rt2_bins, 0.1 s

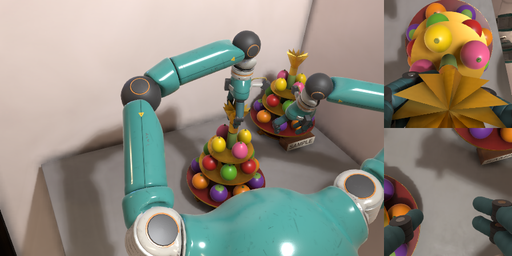R 467 -275 213, 39 -1 -92, -4 -100 0, 52, tips 0 -35 146, 12 34 147, -12 34 147. L 446 -76 297, 1 0 -100, -98 21 -1, 21, tips 0 22 143, 12 -16 145, -12 -16 145. Base. Camera -392 331 967, 75 -25 -61, -27 -96 6

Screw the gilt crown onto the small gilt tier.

0 128 128 128 128 128 128 149 128 128 128 128 128 128 128 128 128 128 128 128 127 130 86 243 128 134 132 128 124 130 128 124 131 128 128 128
